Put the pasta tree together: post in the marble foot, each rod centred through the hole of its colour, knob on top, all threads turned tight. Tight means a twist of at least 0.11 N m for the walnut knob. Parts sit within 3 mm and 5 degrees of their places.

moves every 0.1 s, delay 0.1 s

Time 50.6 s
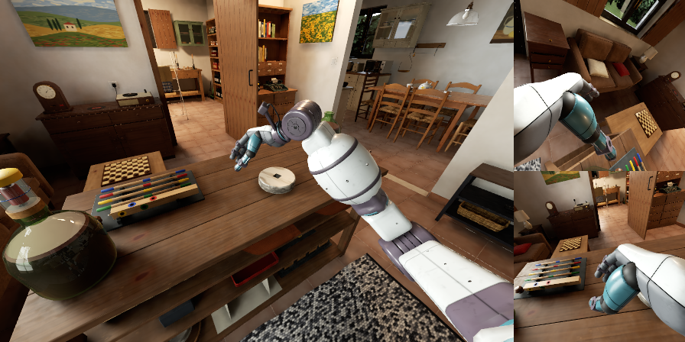C533 R485578384439578484480504598047t522524653i534592655m509592654e603610323 L330542277497550586593469521119t521514652i530370654m506370654e361603173

R457501498505493495500e478482522
R459501498505493494500e478480521
R461500498506493494500e479478520
R464501498506494494500e481478519
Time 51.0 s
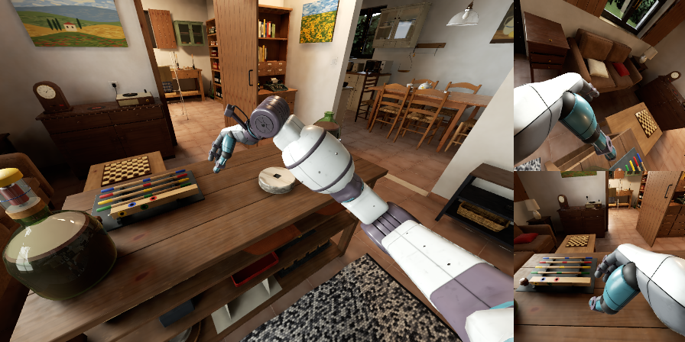C533 R467579384449584484470500595047t522524653i534592655m509592654e593602332 L330542277498550586593469521119t521514652i530370654m506370654e361604174

R467502498506494494500e482478517
R469502499506494494500e482477516
R472502499506495493500e483477515
R475502500507496493500e484477514
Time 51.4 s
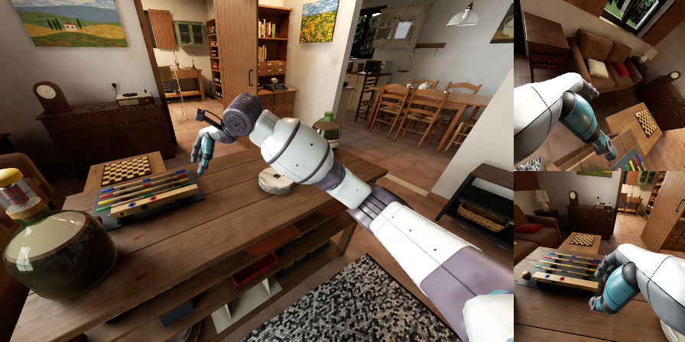C533 R454580384459590487461495592047t522524653i534592655m509592654e585592340 L330542277498550586593469521119t521514652i530370654m506370654e361603174

R478501501507496494500e486477512
R480502501506496494500e488478511
R483502502506497494500e488478510
R485502502506497494500e489480508
